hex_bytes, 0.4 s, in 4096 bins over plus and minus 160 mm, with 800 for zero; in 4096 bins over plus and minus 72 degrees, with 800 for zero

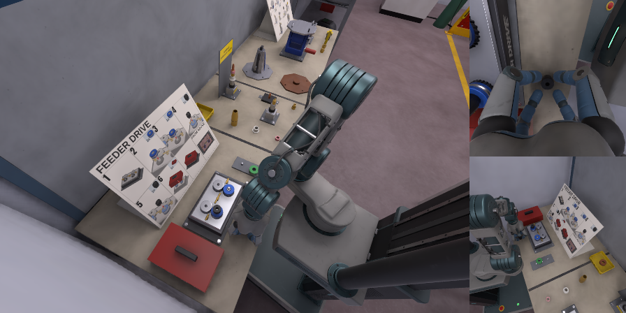R 94 714 205, 0 100 0, 41 0 -91, 37, tips 0 -28 158, 28 0 158, 0 28 158, -28 0 158. Base. Camera 1529, 6 82 57, 100 -7 0

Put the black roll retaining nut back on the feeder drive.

7FE7F98937FF8017FAC46800800800800800800800800800800800800800800800
